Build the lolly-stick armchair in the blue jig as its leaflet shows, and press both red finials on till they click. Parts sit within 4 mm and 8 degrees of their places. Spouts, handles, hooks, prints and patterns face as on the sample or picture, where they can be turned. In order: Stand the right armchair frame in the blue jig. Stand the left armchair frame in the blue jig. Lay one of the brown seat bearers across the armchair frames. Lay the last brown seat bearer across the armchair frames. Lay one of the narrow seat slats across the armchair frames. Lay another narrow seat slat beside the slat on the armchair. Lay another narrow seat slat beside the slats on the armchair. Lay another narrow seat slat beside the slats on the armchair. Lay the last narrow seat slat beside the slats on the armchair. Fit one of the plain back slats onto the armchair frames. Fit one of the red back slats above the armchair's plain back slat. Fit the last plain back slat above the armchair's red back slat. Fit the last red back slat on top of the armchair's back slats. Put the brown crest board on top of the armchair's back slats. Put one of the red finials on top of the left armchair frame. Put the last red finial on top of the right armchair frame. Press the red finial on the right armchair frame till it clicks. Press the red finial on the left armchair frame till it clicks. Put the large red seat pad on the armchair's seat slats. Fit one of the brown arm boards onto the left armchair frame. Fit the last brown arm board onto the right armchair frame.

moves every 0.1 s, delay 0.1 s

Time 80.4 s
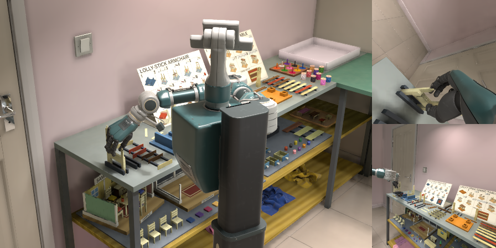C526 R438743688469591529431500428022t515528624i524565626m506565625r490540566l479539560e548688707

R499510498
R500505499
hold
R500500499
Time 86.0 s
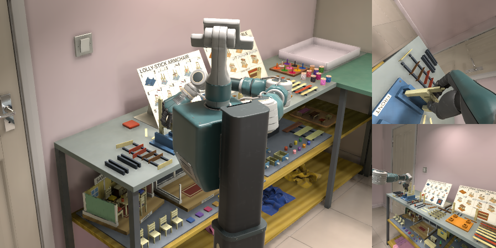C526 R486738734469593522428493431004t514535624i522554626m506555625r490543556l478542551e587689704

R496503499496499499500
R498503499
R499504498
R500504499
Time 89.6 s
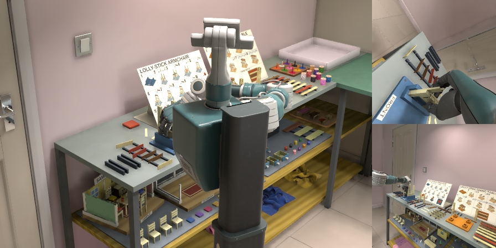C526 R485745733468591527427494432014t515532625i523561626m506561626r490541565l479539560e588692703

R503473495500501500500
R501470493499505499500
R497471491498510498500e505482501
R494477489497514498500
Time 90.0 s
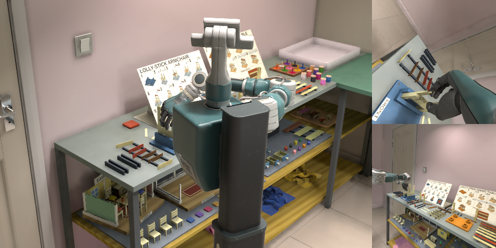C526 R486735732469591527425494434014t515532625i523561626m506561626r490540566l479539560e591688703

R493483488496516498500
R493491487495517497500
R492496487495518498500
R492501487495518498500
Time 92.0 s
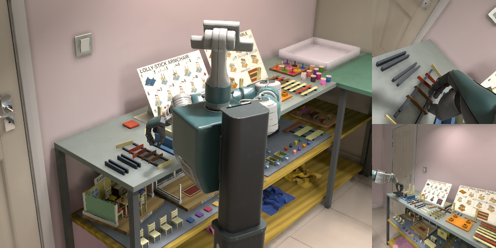C526 R474745708495599509418491556014t515532625i523561626m506561626r490540566l479539560e578693706

R497510493498509502500
R498510495499506501500
R499510497
R500507499
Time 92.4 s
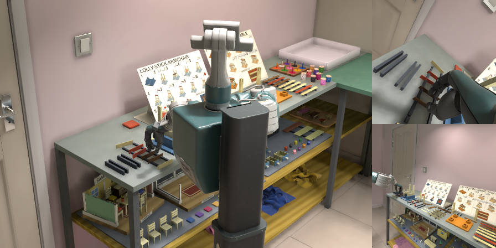C526 R472750705494600507427491567014t515532625i523561626m506561626r490540566l479539560e574698705

R500503499
hold
hold
R500500499
R500502498
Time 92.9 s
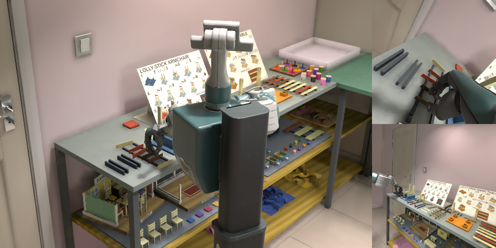C526 R472752705494600507427491567014t515532625i523561626m506561626r490540566l479539560e574699705

R500505498
R499506497
R499505497
R500505498
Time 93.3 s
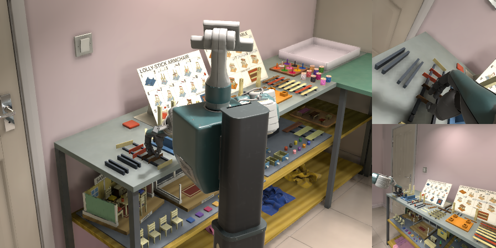C526 R472754705494600507427491567014t515532625i523561626m506561626r490540566l479539560e574700705

R500506499
R500506499
R499505498
R499505498
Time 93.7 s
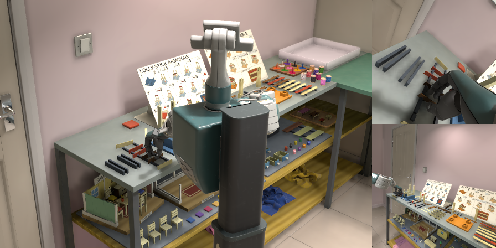C526 R472756705494600507427491567014t515532625i523561626m506561626r490540566l479539560e574701704

R499505499
R500505499
R500505499
R500504499
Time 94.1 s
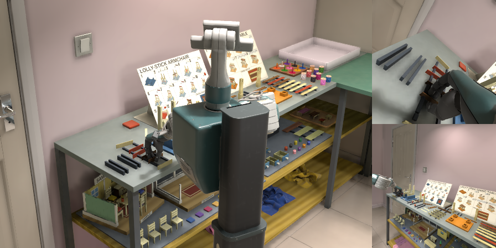C526 R472758705494600507427491567014t515532625i523561626m506561626r490540566l479539560e574702704

hold
R500500499i501500499
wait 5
Rt500505499i500497500m501495499
R499499498t500506500i500496501m501494500
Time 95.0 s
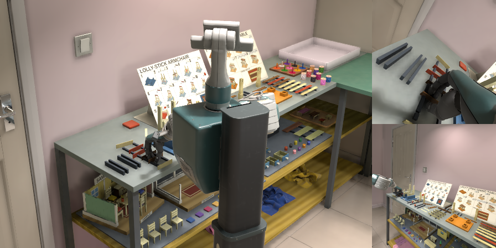C526 R472759705494600507427491567014t515532625i524561625m506561626r490540566l479539560e574703704

Ri500496500
Rt500504500i500494500m500495500
Rt500505500i500494500m500495500
Rt500505500i500494500
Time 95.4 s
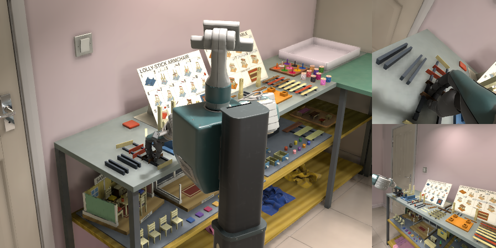C526 R472759705494600507427491567002t515538625i524556626m507555626r490540566l479539560e574703704

Rt500504498i499498499m499497498
Rt501510495i498497497m499495496r500500498l500500498
Rt501514494i498495497m499493496r500500497l501500497
Rt501510496i499496498m499495497r500500497
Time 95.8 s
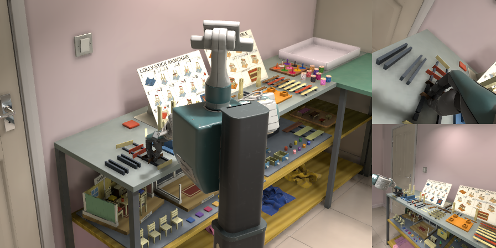C526 R472759705494600507427491567000t515540624i523553625m506553625r490540565l479539559e574703704

Rt501509497r500500497l501501497
Rm500494497r500500497
Rr500500497l500500498
R500500499r500500497l500500498
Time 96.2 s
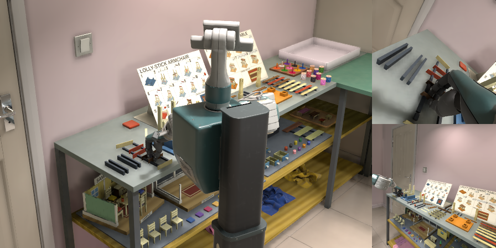C526 R472759705494600507427491567000t515541624i523553625m506553625r490540561l479540555e574703704

hold
Rr500501498l500501498
hold
R500498499
R500493499r499501499l500501499
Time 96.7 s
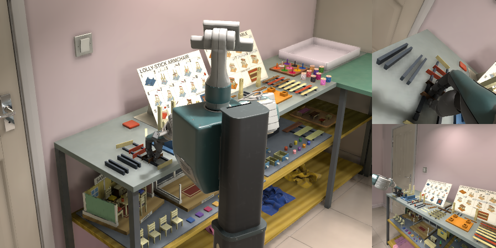C526 R472759705494600507427491567000t515540624i523553625m507553625r491541558l479541552e574703704

R500486499
R501476501
R504467506r500501499
R507457512501500501500
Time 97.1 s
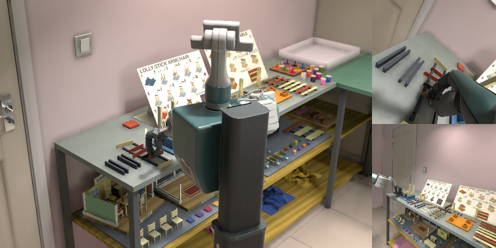C526 R472753705494600507427491567000t515540624i523553625m507553625r490542557l478542552e575700705

R510452515502500502500e517471503
R512449518502500502500
R514452522502500502500
R517461528502500502500
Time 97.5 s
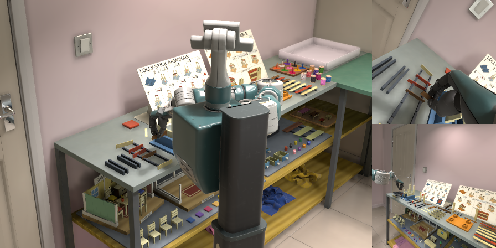C526 R477734712492599509427488567000t515540624i523553625m507553625r490542556l478542551e581689706

R521474535503500503500
R523490538503500504500
R522502537503500503500
R518510530503500503500i500497499r500501499l500500499
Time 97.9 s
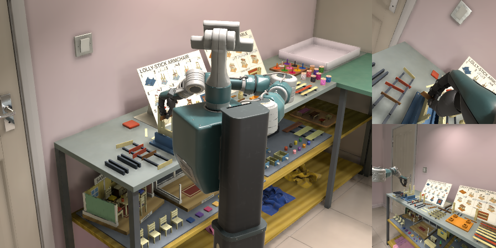C526 R485722726487598512428482567000t515540624i523553625m507553625r490542556l478542551e592684703

R513512522
R509510514502500501500
R505506508
Re502498499
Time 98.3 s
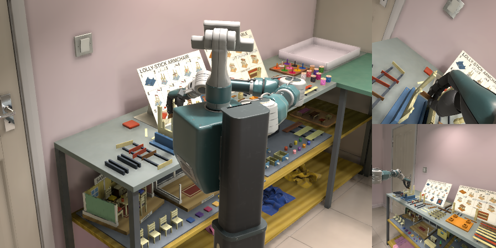C526 R491727737485598515428478566000t515540624i524554625m507553625r490543556l478542551e598687700

hold
hold
hold
R498499500503498504500
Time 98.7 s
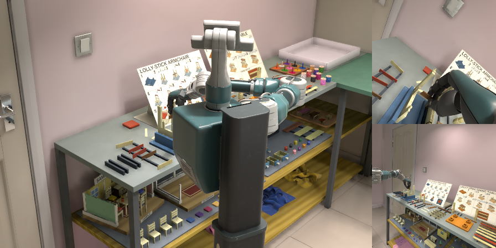C526 R492727738485598516428478566000t515540624i524554625m507553625r490543555l478542551e599686699

R495499503506497507500
R492501506504498506500
R489503508501499503500
R490505507499499502500
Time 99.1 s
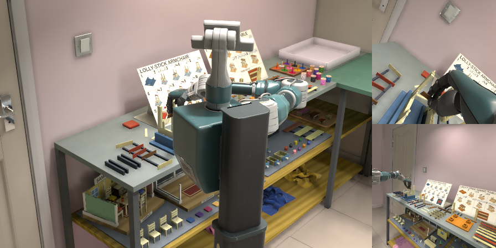C526 R490728740477595520428470563000t515540624i524554625m507553625r490543555l478542551e600688699

R494506503498499502500
R498507500
R500507499
R500506500
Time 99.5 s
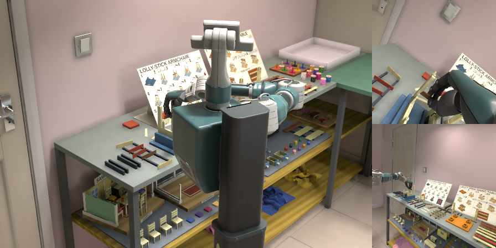C526 R487730742475595518428469562000t515540624i524554625m507553625r490543555l478542551e598689699

R500504500
R500504500
R499507499
R497510499
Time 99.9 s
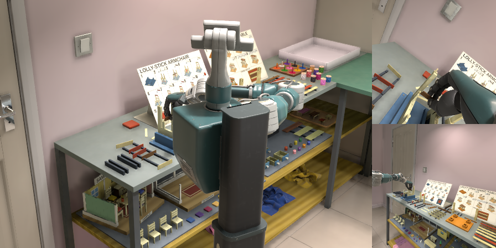C526 R487733743475595518428469562000t515540624i524554625m507553625r490543555l478542551e598690699

R496511500
R496510501
R496510501
R497507500
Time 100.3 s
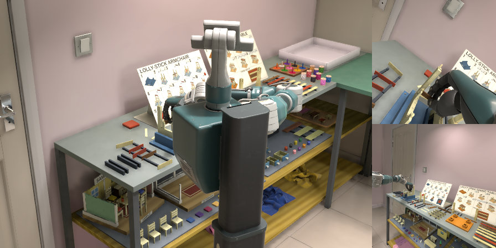C526 R486737744475595518428469562000t515540624i524554625m507553625r490543555l478542551e596693699

R499503500
R500500500
R501500500
R499501500502501498500
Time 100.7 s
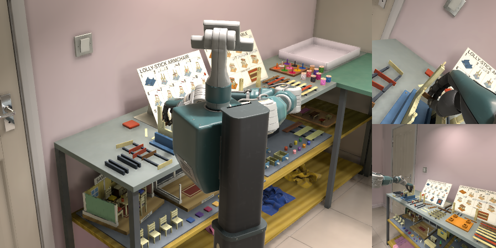C526 R486739744475595518428469562000t515540624i524554625m507553625r490543555l478542551e595694700

R497502499504501496500
R496501498503501497500
R498501497
R501500497e501498500
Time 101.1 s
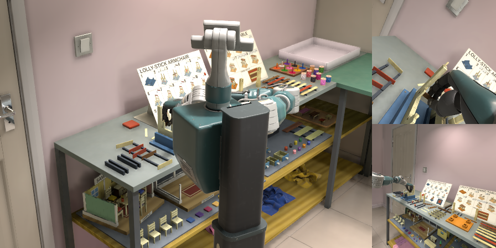C526 R485740744478595521428470562000t515540624i524554625m507552625r490543555l478542551e594695700

R502500496e502496500
R502500496
R502500497
R501500498
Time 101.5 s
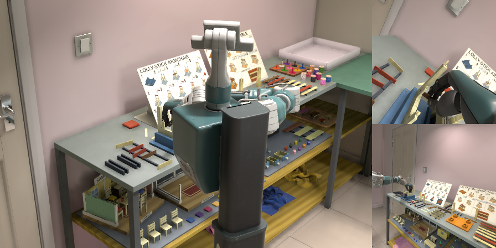C526 R486740744478595522428470562000t515540624i524554625m507553625r490543555l478542551e594694700

R499501499
R497501501t501510496i499495498
Rt501512496m499493496
R499500499t501509497i499497499m499494497
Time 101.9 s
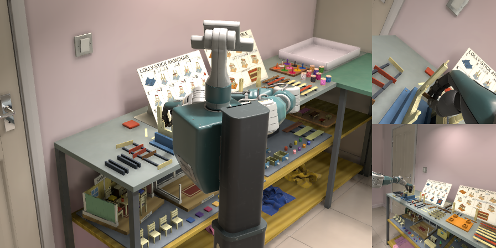C526 R485741744479595522428470562000t515541624i524554625m507553625r490543555l478542551e594694700

R501500498
R500500498
R499500499
hold
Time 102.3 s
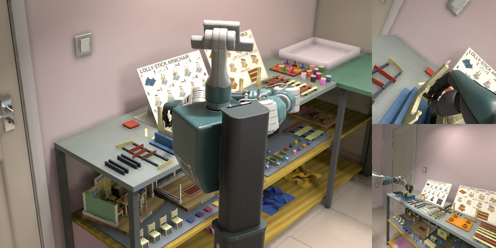C526 R486741744478595522428470562000t515540624i524554625m507553625r490543555l478542551e594694700

hold
hold
R499501500500500499500
hold
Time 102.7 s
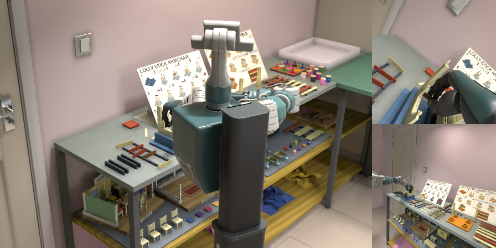C526 R485741744479595522428470562000t515540624i524554625m507553625r490543555l478542551e594694700

R499502500499500498500
R499502499
hold
hold
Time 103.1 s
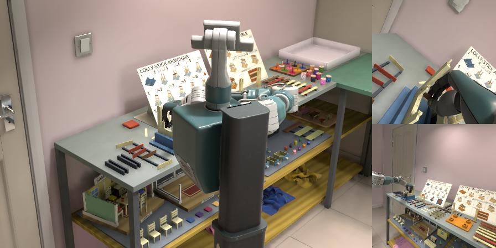C526 R485742745481596521427472563000t515540624i524554625m507553625r490543555l478542551e593694701

hold
Rt500507498m499496498
R499499499t500502499i500499499m500499499
Rt500499500i500501500m500501500
Rt500499500i500502500m500501500
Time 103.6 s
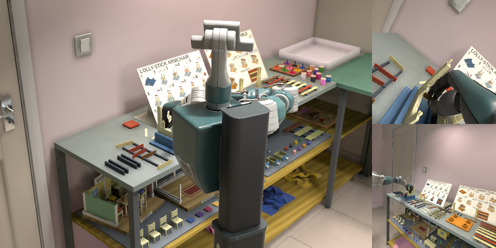C526 R485742744481596520427472562000t515540624i524554625m506553625r490543555l478542551e593694701

Rt500498500i500502500m500502500
Rt500498500i500503500m500502500
Rt500495500i500505500m500506500r500499501l500499501
Rm500506500r500499502l501497503
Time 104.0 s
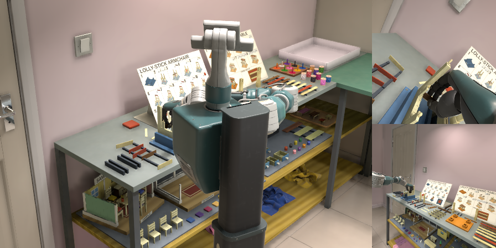C526 R485742745481596521427472562003t515538624i524557625m507555625r490543555l478542551e593694701

Rt500496500r500498506l500499504
Rr500499504l501499503
Ri500501500r500497504l501500505
Rr500498503
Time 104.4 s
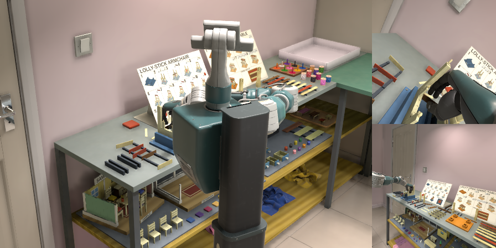C526 R485742745481596521427472562013t515533624i524561625m507561625r490541560l478540554e593694701

R500498498r500499503l500500504
R500494498l500500502
R500488498r500500502
R500478497r500501502
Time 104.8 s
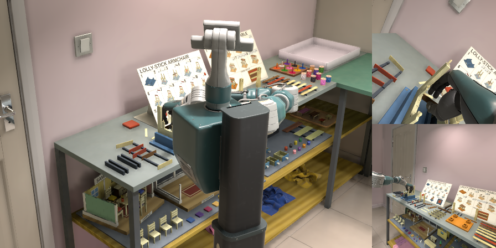C526 R485741744481596521427472562014t515533624i524561625m507561625r490539564l479539559e593694701

R500468496
R500458496500501499500
R498453495
R494457489499501498500e494478505
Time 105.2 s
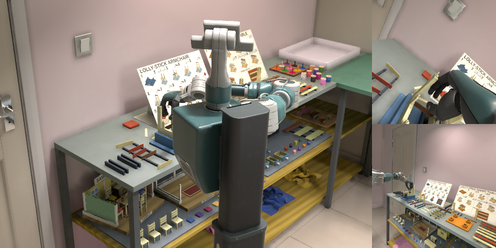C526 R485729744481596521427472563014t515533624i524561625m507561625r490540566l479539559e594689701

R489467481499501496500
R482484472499501494500
R478500466499502493500
R478519465499502493500
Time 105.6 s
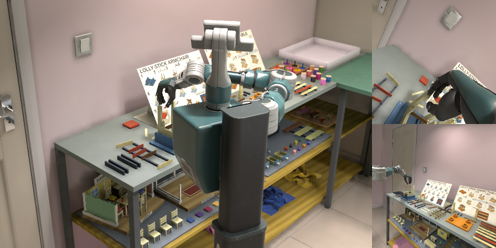C526 R481715737486597520427477564014t515533624i524561625m507561625r490540566l479539559e588681704

R480534467499502494500
R482544471499502494500e472518504
R483546473499502494500e472518503
R484545475499502495500e473520501
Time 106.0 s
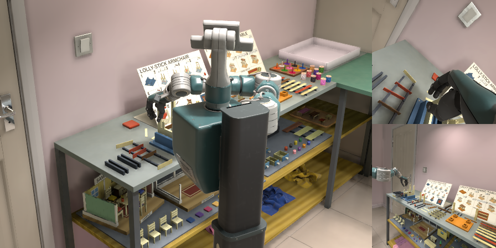C526 R473728723496598518427484567014t515533624i524561625m507561625r490540566l479539559e576686707

R486542478499501496500e478519500
R489534482499501497500e482516499
R492527487500501497500
R495520492
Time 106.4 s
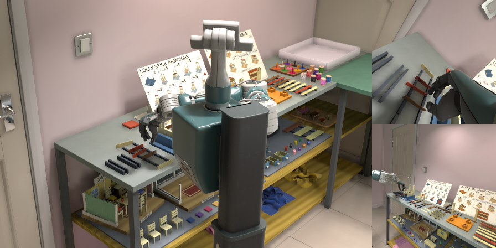C526 R467745714502599517428490569014t515533624i524561625m507561625r490540566l479539559e565694707

R498513496
R500506499
hold
hold
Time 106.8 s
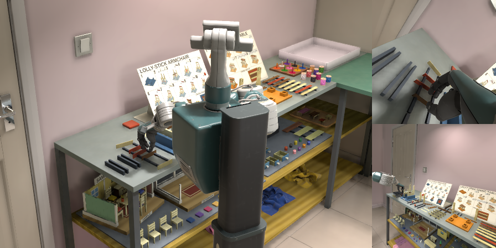C526 R466752712504599517428491569014t515533624i524561625m507561625r490540566l479539559e563697707

hold
R500501499
R500503498500499500500
R499505498
R499505498
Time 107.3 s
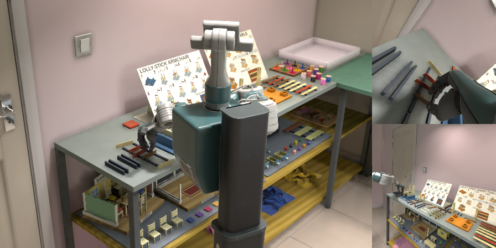C526 R466752712504599517427491568014t515533624i524561625m507561625r490540566l479539559e563697706

R499506498
R499506498
R500505498
R500505499
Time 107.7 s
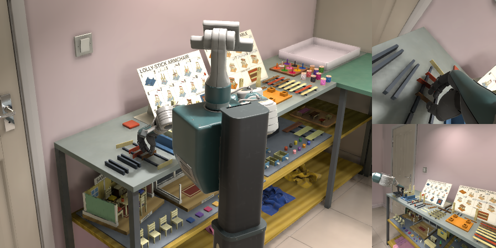C526 R466755712504599517427491568014t515533624i524561625m507561625r490540566l479539559e563699706

R500505499
R499506499
R499506499
R500505499
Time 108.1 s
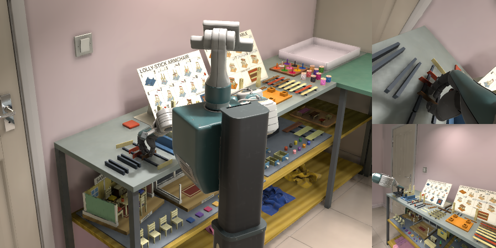C526 R466758712504599517427491568014t515533624i524561625m507561625r490540566l479539559e563700706

R500504499
R500503499
hold
R500500499
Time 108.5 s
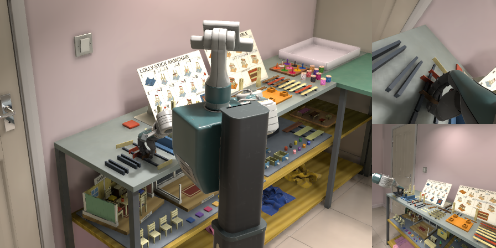C526 R466759712504599517427491568013t515533624i524561625m507561625r490540566l479539559e563701705

Rt500499501
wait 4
R499500499t500503500i500498500m500497500
Rt500505500i500496500m500495500
R499499498t500506500m500495500
R500499498t500506500i500496500m500495500
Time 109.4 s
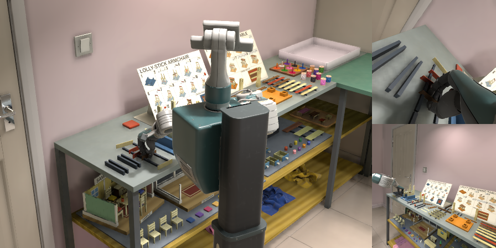C526 R466759712504599517428491568007t515536625i524559625m507558625r490540566l479539559e563701705

Rt500505500i500496500m500495500
Rt500505500i500496500m500495500
Rt500501499i500495500m500500499
Rt500503499i499499500m499498499
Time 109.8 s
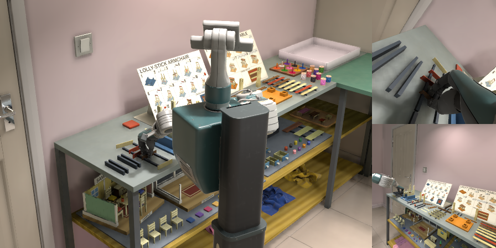C526 R466759712504599517427491568000t515540625i524555625m507554626r490540566l479539559e563701705

Rt501509497i499498499m499495498r500500499l500500499
Rt502515495i498495498m499492497r500500497l500500497
Rt502518493i498493497m499491496l501500497
Rr500500497
